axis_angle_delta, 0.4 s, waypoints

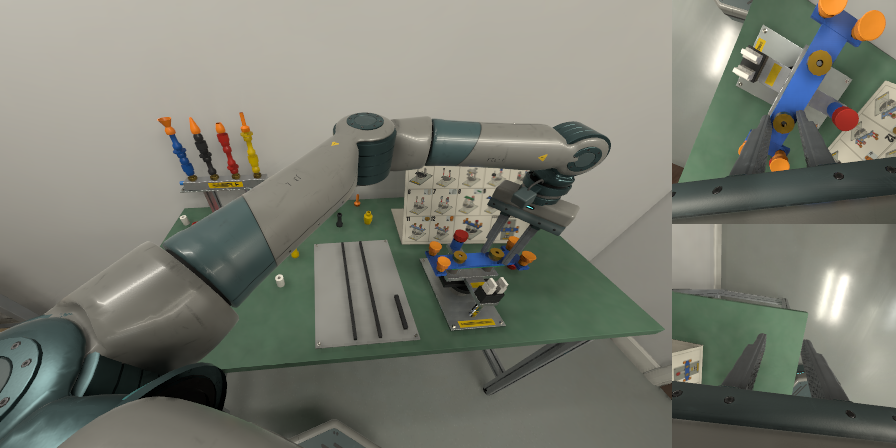R 759 -533 232, 0 0 -100, -86 -51 0, 52. L 628 -151 153, -1 0 -100, 37 93 0, 37. Base. Head 26 42. Camera 132 33 579, 67 33 -67, 44 -90 0

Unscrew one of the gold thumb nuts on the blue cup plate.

right position: 0.0 0.0 0.0
left position: 0.0 0.0 0.0; rotation: 0.00 -0.01 -1.00 37.2; gripper: 2.8
base: 0.0 0.0 0.0
